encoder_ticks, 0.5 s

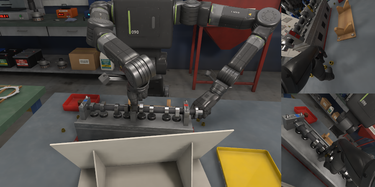R joints 87 -12 -104 29 117 -114 -150, 469 11 160, 0 0 -100, -97 -24 0, 2, tips 18 34 106, 19 57 108, 7 44 69, -10 40 61, -21 40 55. L joints 78 78 -118 116 89 -20 -33, 316 281 19, 0 0 -100, -50 86 0, 24, tips 17 -20 106, 17 -74 108, 6 -44 74, -10 -40 66, -21 -39 59. Torso joints 342. Base. Camera 1079 128 582, -86 -13 -50, -13 99 -2
3042,1908,868,2384,3384,756,341,2,18,34,106,19,57,108,7,44,69,-10,40,61,-21,40,55,2930,2935,700,3369,3063,1815,1678,24,17,-20,106,17,-74,108,6,-44,74,-10,-40,66,-21,-39,59,342,0,0,2048

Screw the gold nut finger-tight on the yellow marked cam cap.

3023,2166,970,2701,3485,1111,1004,0,20,50,97,22,39,96,7,44,64,-10,41,57,-21,40,53,2931,2935,701,3369,3064,1814,1677,24,17,-20,106,16,-73,108,6,-44,75,-10,-40,66,-21,-39,60,342,0,0,2048
